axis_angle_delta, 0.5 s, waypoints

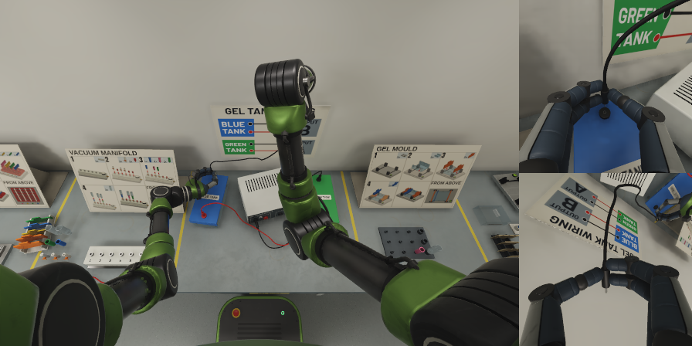R 612 -58 1398, 54 16 -82, -54 82 -19, 4, tips 0 -11 128, 12 9 130, -12 11 130. L 645 207 980, 86 -37 -35, -41 -91 -5, 5, tips 0 11 144, 12 -11 146, -12 -11 146. Base. Head 0 57. Camera 104 2 1828, 54 0 -84, 0 -100 0

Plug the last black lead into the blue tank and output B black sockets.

right position: -0.1 0.1 -0.7; rotation: -0.61 0.04 -0.79 1.0; gripper: 0.0; thumb: 0.0 1.0 -0.6; index: 0.0 -0.7 -0.4; middle: 0.0 -0.9 -0.5
left position: 0.0 0.0 -0.4; rotation: 0.97 -0.19 -0.16 0.5; gripper: 0.0; thumb: 0.0 -1.4 -0.6; index: 0.0 1.5 -0.7; middle: 0.0 1.4 -0.6
base: 0.0 0.0 0.0
head: 0.1 0.0
